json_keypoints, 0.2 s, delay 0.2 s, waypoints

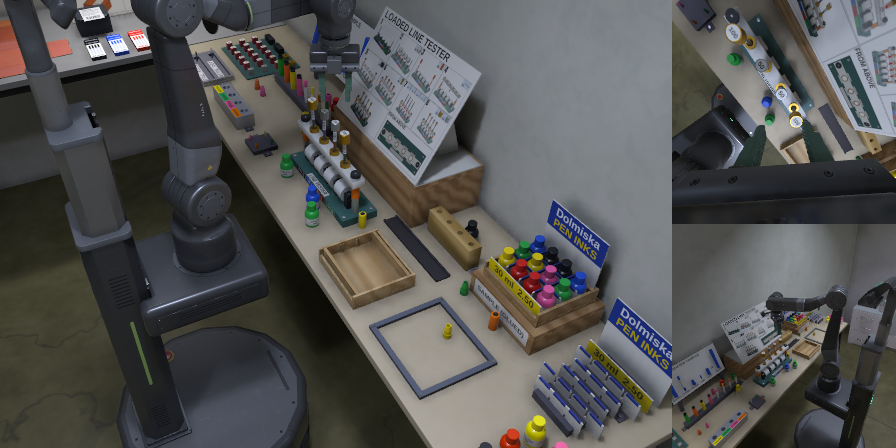R 431 43 316, 0 0 -100, 88 -47 1, 46. Base. Camera -170 -1174 1088, 33 68 -65, 89 -45 -1
{"arm": {"points": [430.4, 43.1, 435.6, 401.7, 58.4, 315.4, 460.0, 26.9, 315.8]}, "base": [0.0, 0.0, 0.000]}

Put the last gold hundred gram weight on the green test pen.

{"arm": {"points": [425.9, 67.1, 450.6, 415.8, 98.6, 330.6, 436.9, 35.8, 330.6]}, "base": [0.2, -0.7, 0.000]}
